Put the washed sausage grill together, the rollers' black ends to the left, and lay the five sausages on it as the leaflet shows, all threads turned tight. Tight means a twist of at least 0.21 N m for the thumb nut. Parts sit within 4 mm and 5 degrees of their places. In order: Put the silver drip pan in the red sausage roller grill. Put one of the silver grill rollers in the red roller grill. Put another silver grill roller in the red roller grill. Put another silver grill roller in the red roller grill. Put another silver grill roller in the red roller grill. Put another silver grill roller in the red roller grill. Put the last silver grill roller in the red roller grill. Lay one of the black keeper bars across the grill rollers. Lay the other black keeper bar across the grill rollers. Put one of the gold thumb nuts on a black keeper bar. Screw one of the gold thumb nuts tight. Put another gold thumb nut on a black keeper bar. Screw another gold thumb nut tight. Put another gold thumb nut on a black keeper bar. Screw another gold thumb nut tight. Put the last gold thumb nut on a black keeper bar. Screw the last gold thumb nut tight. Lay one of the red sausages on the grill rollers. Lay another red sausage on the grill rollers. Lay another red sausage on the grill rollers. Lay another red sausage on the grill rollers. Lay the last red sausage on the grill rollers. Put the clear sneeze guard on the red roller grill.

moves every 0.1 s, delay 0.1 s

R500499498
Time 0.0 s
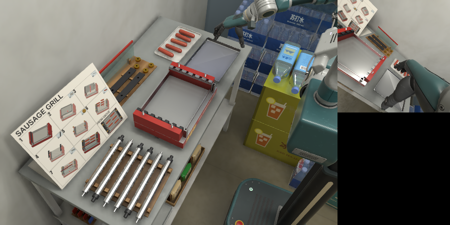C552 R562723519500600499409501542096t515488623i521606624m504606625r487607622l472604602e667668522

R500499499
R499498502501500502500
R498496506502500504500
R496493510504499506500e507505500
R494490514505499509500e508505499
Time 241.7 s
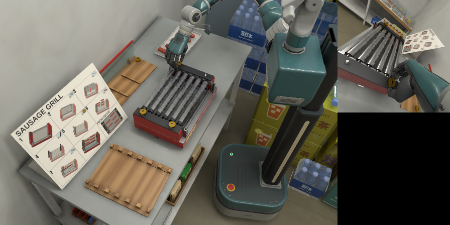C552 R512764530500600500443500418036t514521624i521573625m503571624r487572621l472574609e588695597

hold
Rm501501500
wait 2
R501499499501489500500
R501499499501476500500
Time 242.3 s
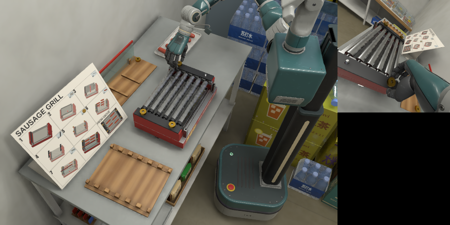C552 R512764530499600500447500415038t515520624i521573625m504573625r487573621l472575609e588695597

R501500499501460499500e478517495
R501500499500449499500
R501500499500443499500
R500499498500444500500t500503500i500498500m500498500r500497500l500497500
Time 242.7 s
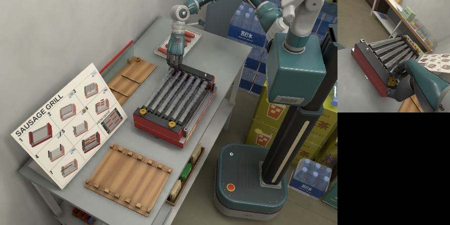C552 R512764530500600501499501400038t515520624i521573625m504573625r487573621l472575609e580699595

R501499498500453500500t500509500i500493500m500492500r500492500l500491500
R502499498500465500500t500512500i500489500m500489500r500488500l500488500
R502499499500480500500t500505500i500494500m500495500r501496500l500496500
R501500499501494500500t500507498i500498499m500500499r501498500l500498500
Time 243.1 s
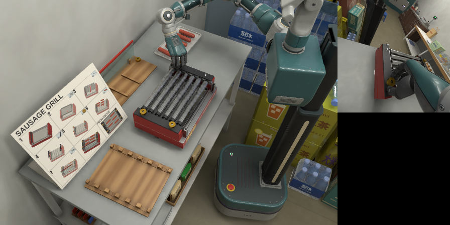C552 R512764530499600500555500417023t515527625i521566625m504564625r487564622l472565609e566701588

R501500499501508500500t501518494i500494498m500500499e503498502
R501500499501519500500t503528489i500488496m500496498r500499500
R501499499500532500500m500495498
R501499498500541500500t504526490i499485495m500492498r500497500l500498500
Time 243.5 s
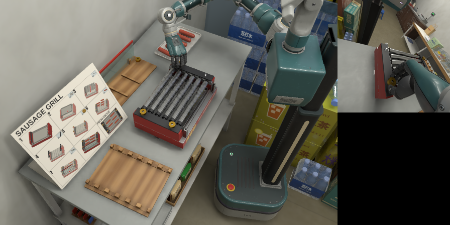C552 R512764531500600501543501410020t514531623i522565625m504565624r488564621l472565609e567701588

R501499498500538500500
R500499497499529501500t509525491i498484495
R500499498499516501500t512525491i498485495m500493497
R501499498500507500500
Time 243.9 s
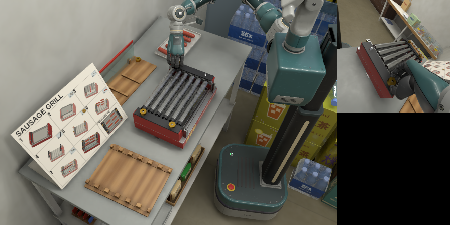C552 R512764530500600500498500400017t509532623i522564625m504563624r488561621l472563609e578701594

R501499498
Rt513526490
hold
R501499498500506501500t514526490e505498502
R501499498500516501500
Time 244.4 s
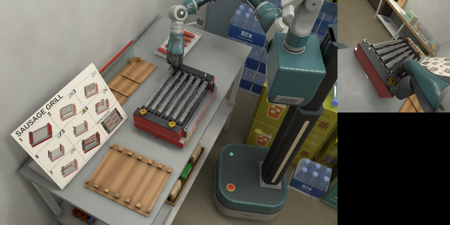C552 R512764530500600500495500400017t509532623i522564625m504563624r488561621l472563609e579700595

R502499498500524500500t515526489i498485495
R502499498500528500500
R502499498500523500500t517526490m500496499
hold
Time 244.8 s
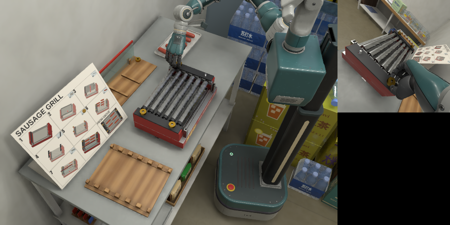C552 R512764530500600500468500405015t508533623i522565625m504561623r488561621l472563609e584699597

R503499497500504500500t519525490i498483494m500499500
hold
R505499496t518523491i499484495
Rt511517494i500488496
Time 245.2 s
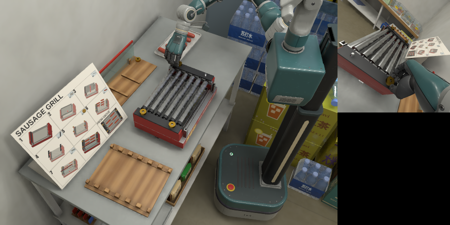C552 R511764531499600500458500409013t510534623i520565625m504559623r488561621l472563609e586699597

Rt505506499i500496499
Rt500499500i500501500r500501500l500501500
Rt501499500m500501500r500502500l500502500
Rt502499500i500502500m500502500r500503500l500503500
Rt503499500i500503500m500503500r500503500l500503500
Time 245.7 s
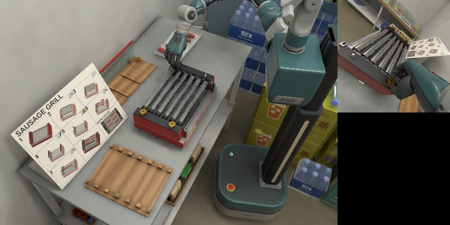C552 R511764530499600500458500409017t507531623i520566625m504559623r488562621l472564609e586699597

Rt504494500i500506500m500507500r500507500l500507500
Rt507490500i500507500m500511501r500510500l500509500
Rt509490501i501504500m500511502
Rt506494501i501501500m500506502
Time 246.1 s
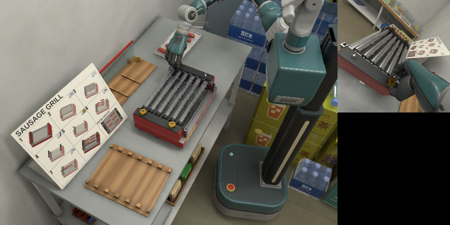C552 R512764530500600500458500409033t512523623i520573625m504569623r488571622l472573609e586699597

Rt502499501
hold
Rt499502500
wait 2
R501495499
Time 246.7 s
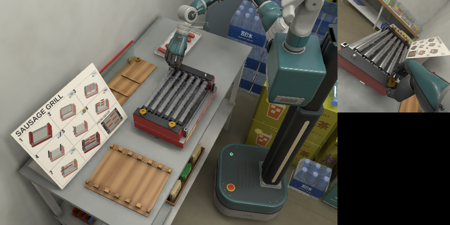C552 R512764530500600500458500409037t515521624i521573625m504573625r488574622l472575609e586699597

R501490500500499500500m500501500
R500483502500496500500
R499481505500490500500
R495484512500478500500
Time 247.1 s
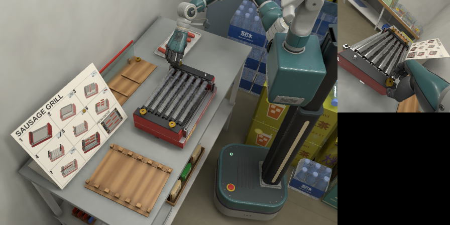C552 R512760531500600500461500408037t515521624i521573625m504573625r488574622l472575609e587698598

R492491520501465500500e478498491
R488497526501456500500
R487501527501452500500
R486507526500450499500
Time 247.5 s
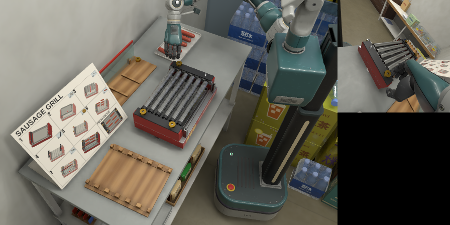C552 R508757540499600500509501400037t515521624i521573625m504573625r488574622l472575609e579697594

R486511525501449499500
R484513524501449499500
R483513522502449500500
R481514520502449500500
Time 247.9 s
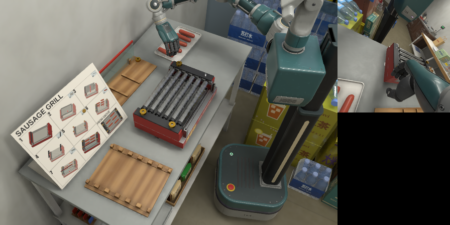C552 R501761550500600499571500430037t515521624i521573625m504573625r488574622l472575609e561700584

R480514518502449500500e462502459
R479514516502450500500e466498459
R477512514502450500500e473499462
R475512512502449500500e479503467
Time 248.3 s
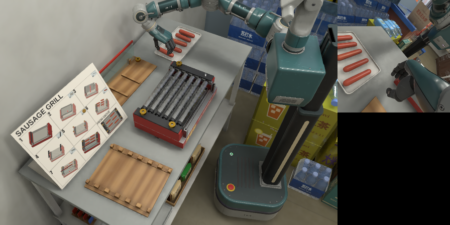C552 R492767557500600499600500492037t515521624i521573625m504573625r488574622l472575609e547702569

R474513510502449500500e483504473
R472514508502449501500e488501479
R471514506502449501500e493500486
R469513504502449501500e496502492
